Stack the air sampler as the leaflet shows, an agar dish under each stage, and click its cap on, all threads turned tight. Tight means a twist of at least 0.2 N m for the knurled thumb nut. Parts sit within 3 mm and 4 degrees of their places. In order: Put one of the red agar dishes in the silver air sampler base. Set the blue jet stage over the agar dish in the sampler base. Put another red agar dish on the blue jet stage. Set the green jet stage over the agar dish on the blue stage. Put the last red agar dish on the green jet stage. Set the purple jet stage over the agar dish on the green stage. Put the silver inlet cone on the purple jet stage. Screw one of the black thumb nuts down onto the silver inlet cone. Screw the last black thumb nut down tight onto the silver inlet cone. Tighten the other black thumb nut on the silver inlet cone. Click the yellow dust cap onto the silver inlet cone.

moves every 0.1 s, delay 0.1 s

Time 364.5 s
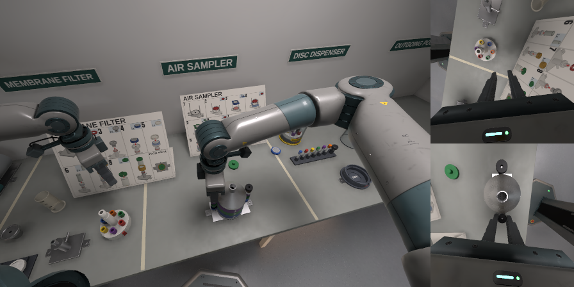C546 R497637316500600500500500400024e579557333 L409630328500600500431500572032e340546280

R500499500500571500500
R500499500500571500500
R500499500500571500500
R500499500501566500500
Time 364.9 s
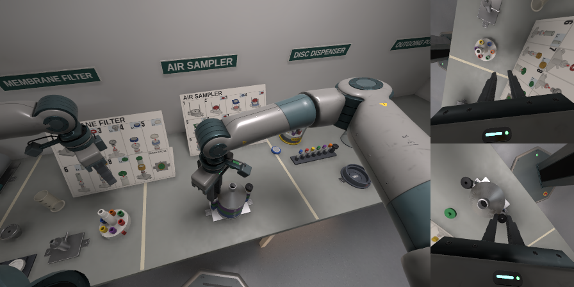C546 R497636316500600500433500426024e579557333 L409629328500600500431500572032e340546280

R500499500501557500500
R501499500501549500500
R501499500501543500500
R501499500500541500500
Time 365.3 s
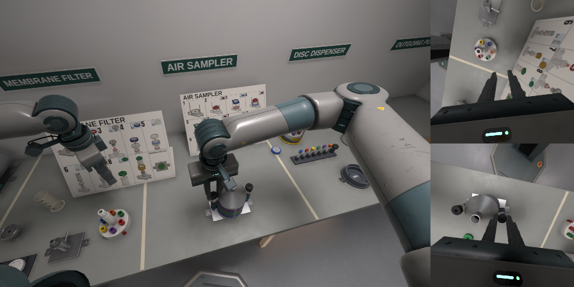C546 R497636316500600500403500477025e580560333 L409629328500600500431500572032e340546280

R501499500500539500500
R501499500500539500500
R501499499500539500500e499504499
R501499499501533500500
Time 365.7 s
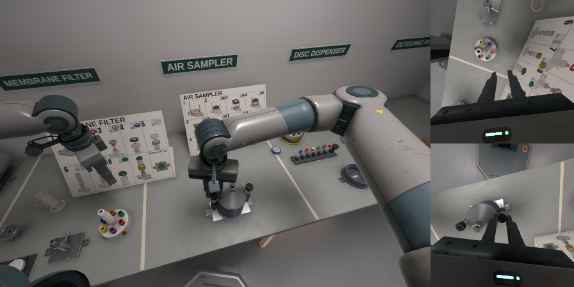C546 R497636317500600500401500517025e580562333 L409629328500600500431500572032e341546280

R501499498500523500500
hold
R500499499500505500500
hold
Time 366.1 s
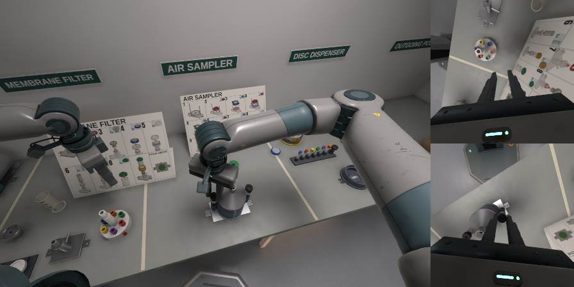C546 R497638317500600500408500540025e580564332 L409630327500600500431500572032e341546281

hold
hold
R501499499500512500500
R501499499500524500500
R501499499500533500500
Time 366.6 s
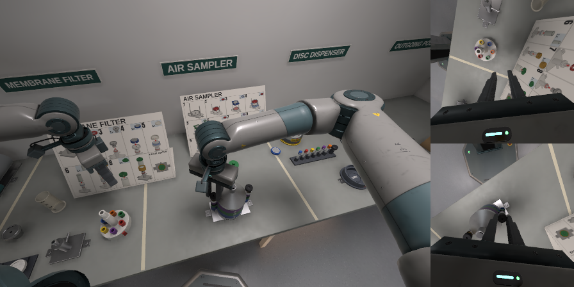C546 R497638317500600500410500544025e580564332 L409630328500600500431500572032e341546281

R500499499500538500500
R500499499501539500500e500505500
R500499499501539500500
R500499499501529501500
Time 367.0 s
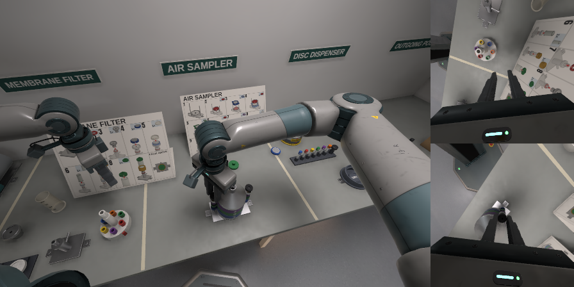C546 R497638317501600500433501574026e580566332 L409630328500600500431500572032e340546280

hold
R501499499500508501500
hold
hold
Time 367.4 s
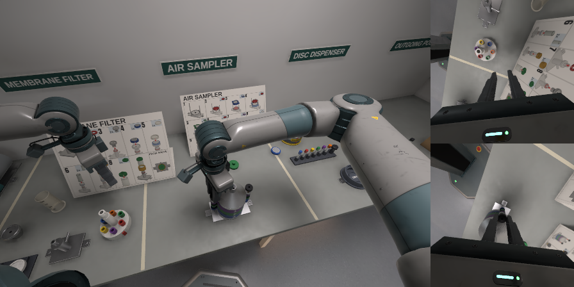C546 R497637316500600500449500586025e580567332 L409630328500600500431500572032e341546280

hold
R501499499500500500510
R501499499500500500507
hold
hold
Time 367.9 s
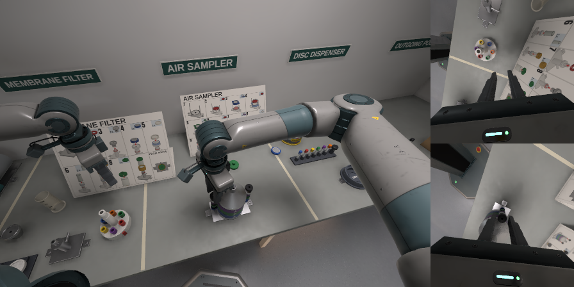C546 R497637316500600500449500586031e580567332 L409630328500600500431500572032e341546280

R500499499500497500500
R500499499500478500500
R500499499500455500500
R501500499501437500500e499490501
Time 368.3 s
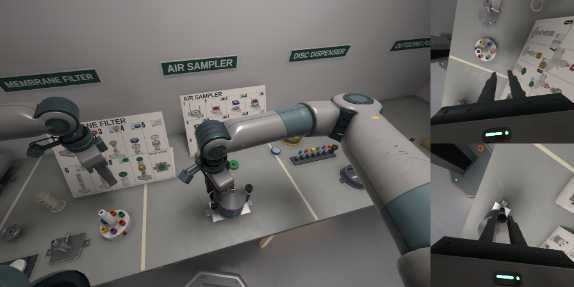C546 R497637317500600500441500581032e580567332 L409630328500600500431500572032e341546280

R501500499501431500500
R501499499500447500500
R501499499500468500500
R501499499
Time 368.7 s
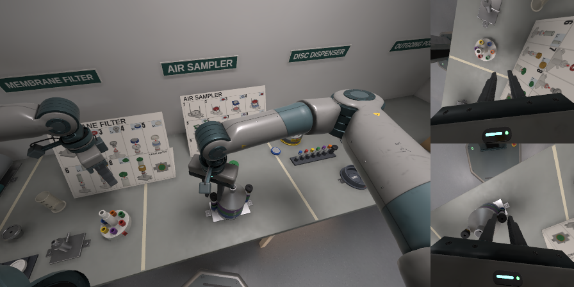C546 R497638317500600500404500529032e580564332 L409630328500600500431500572032e341546281

hold
hold
hold
R501499499500500500481
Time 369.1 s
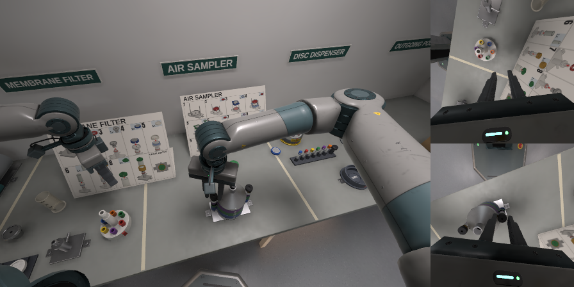C546 R497638317500600500402500522032e580564332 L409630328500600500431500572032e341546281

hold
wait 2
R501499499500501500500
R501499499500508500500
R501499499500515500500
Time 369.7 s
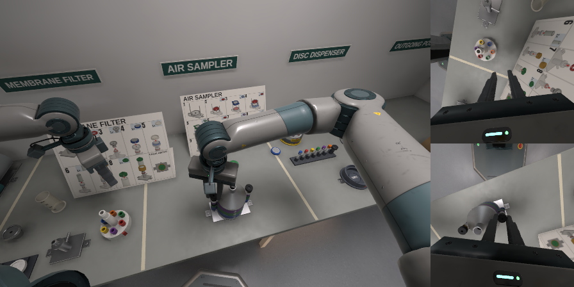C546 R497638317500600500402500522025e580564332 L409630328500600500431500572032e341546281

R501499499500516500500
hold
hold
hold
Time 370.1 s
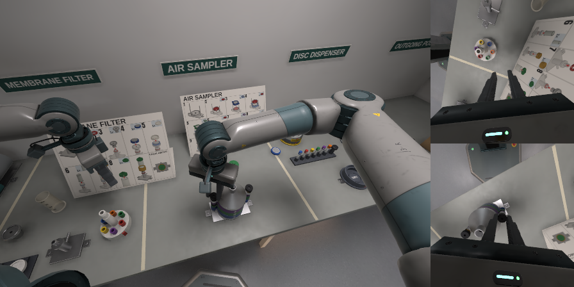C546 R497638317500600500406500535025e580564332 L409630327500600500431500572032e341546280

hold
hold
R500499499500501500510
R500499499500501500506
hold
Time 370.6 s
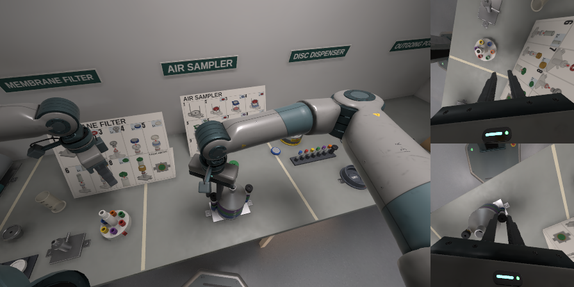C546 R497638317500600500407500536032e580564332 L409630328500600500431500572032e341546280

hold
R501494498
R502484498
R504469499
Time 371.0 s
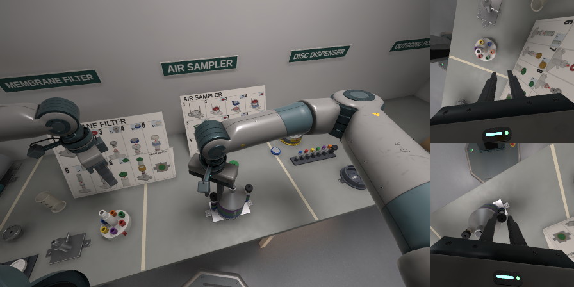C546 R497637317500600500407500536031e580564332 L409630327500600500431500572032e341546280

R507454500e508467500 Le502500502
R518446501e520462497
R533445502e535461491 Le499503500
R549455504e551470485
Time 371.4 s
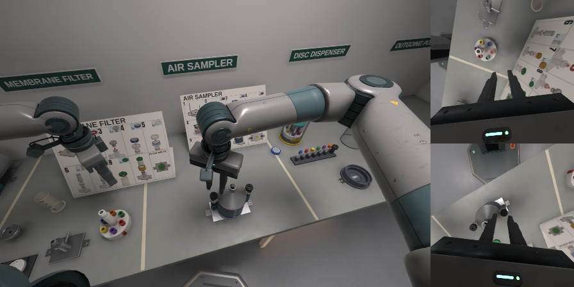C546 R500624317500600500407500536031e582556332 L409630327500600499431500572032e341545280

R563471505500500500500e566481477
R571487506 Le500503501
R575499506
R576505507
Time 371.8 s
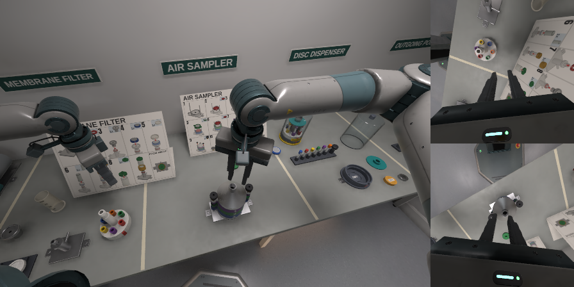C546 R518615319500600500407500536031e600548327 L409630328500600499431500572032e340546280

R577510506
R577511507
R577511507
R577511507
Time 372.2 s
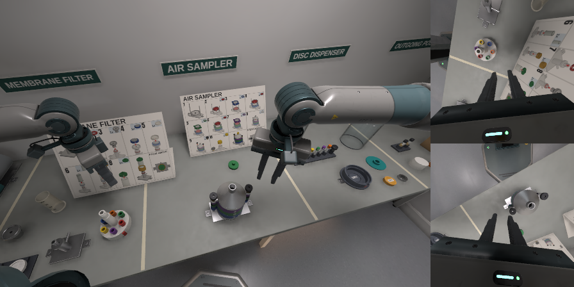C546 R541618322500600500407500536031e623551314 L409630328500600500431500572032e340547280

R577510506
R577510506
R577510507
R577511507e543503439
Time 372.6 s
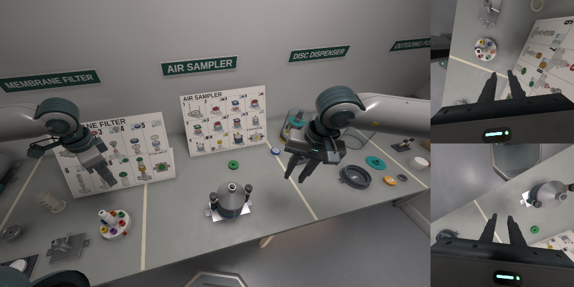C546 R564621324500600500407500536031e641555296 L408630328500600500431500572032e340547280

R577511507
R577511507
R577510507
R576510507
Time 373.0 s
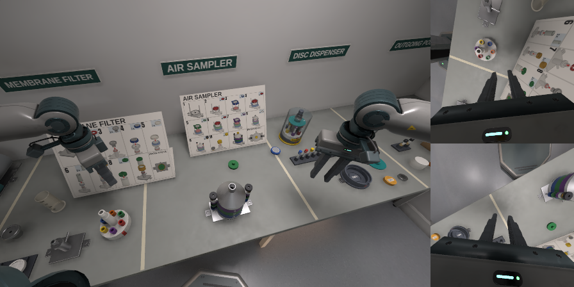C546 R587625327500600500407500536031e654555277 L408630328500600500431500572032e340547280

R574510507
R568509506
R560508505
R549506504
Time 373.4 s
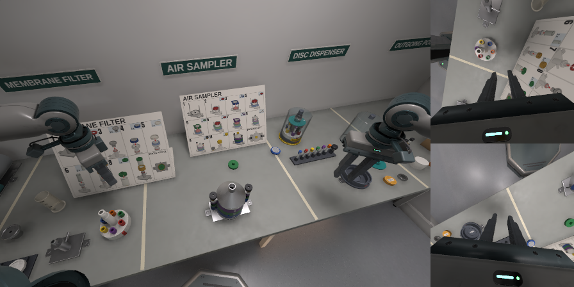C546 R609628330499600500407500536031e660557263 L408630328500600500431500572032e340547280

R537505503
R525503501
R514501500
hold
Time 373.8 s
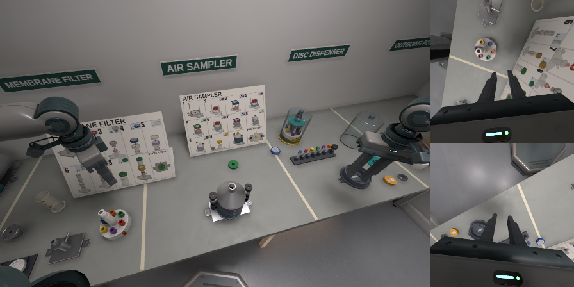C546 R621630331500600500407500536031e662557256 L408630328500600500431500572032e340547280

hold
hold
hold
B500498503
B500493511
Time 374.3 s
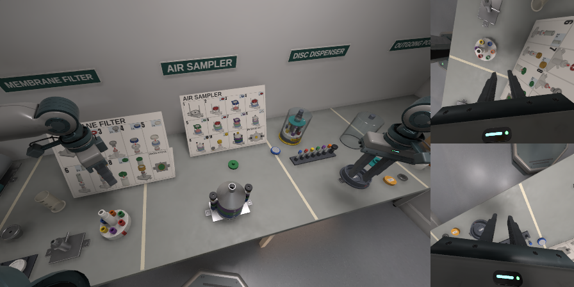C546 R622630331500600500407500536031e662557256 L408630328500600500431500572032e340547281

B500485523
B500478536
B501471548
B502465558
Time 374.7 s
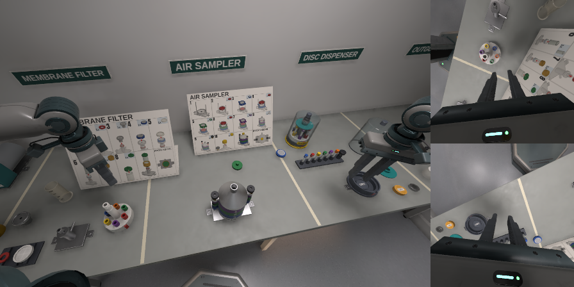C546 R622629331500600500407500536031e662557253 L409630328500600499431500572032e340547283

R501500500 B502459567
B502456574
B503454578
B503453580
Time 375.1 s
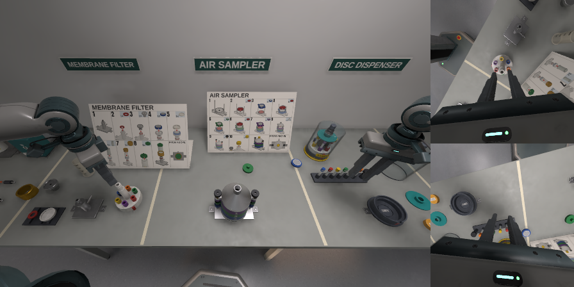C546 R622630331500600500407500536031e661558251 L408630328500600500431500572032e339547285

B503452580
B503453578
B503456574
B502460568
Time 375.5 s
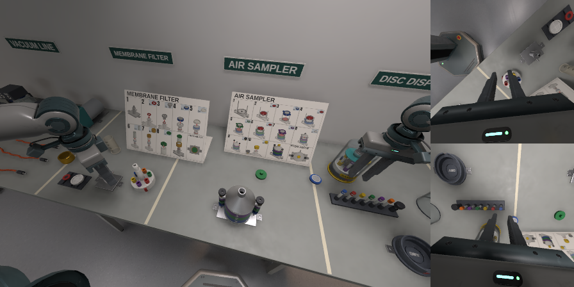C546 R622630331500600500407500536031e660558252 L408630328500600500431500572032e339547285

B501465560
B501471549
B501478538
B500485526
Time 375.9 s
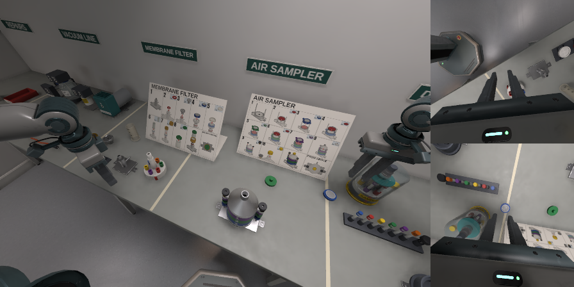C546 R621630331500600500407500536031e661558254 L408630328499600500431500572032e339547283

B500492513
hold
hold
hold
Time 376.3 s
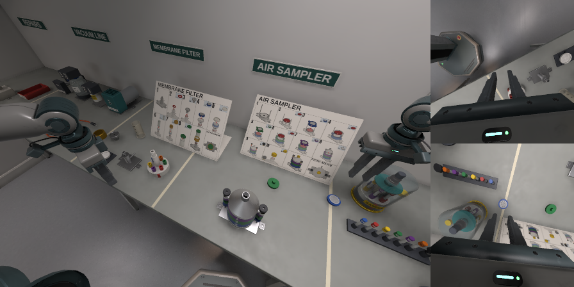C546 R622630331500600500407500536031e662557256 L408630328499600500431500572032e339547280

hold
hold
R502489499500498500527
R505478499500494500500
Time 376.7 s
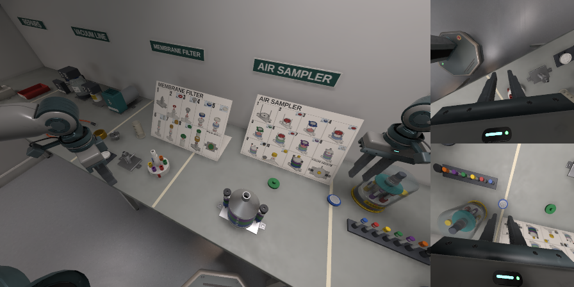C546 R622630331500600500407500536032e662557256 L408630328500600500431500572032e340547280

R515465500500489500500
R528459500500485500500
R546463501500481500500
R560472502500478500500
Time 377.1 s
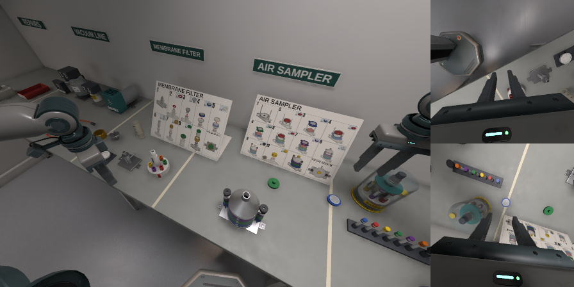C546 R627620331500600500403500526058e662555254 L408630328500600500431500572032e340547280

R571485502500477500500
R575494502500476500500
R577500502500476499500
R577503502500476499500
